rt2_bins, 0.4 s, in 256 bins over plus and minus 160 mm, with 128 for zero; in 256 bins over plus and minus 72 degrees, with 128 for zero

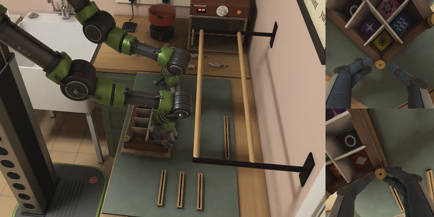R 598 -120 83, 4 -1 -100, 95 -31 4, 16, tips 0 -17 145, 12 18 146, -12 14 146. L 600 117 107, 4 -4 -100, -64 77 -5, 34, tips 0 26 145, 12 -25 147, -12 -25 146. Base. Camera 682 -977 1091, -7 72 -69, 99 11 1

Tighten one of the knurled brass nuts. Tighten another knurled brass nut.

0 128 128 128 128 128 128 253 128 128 128 128 128 128 128 128 128 128 128 124 128 130 137 187 128 128 128 128 128 128 128 128 128 128 128 128
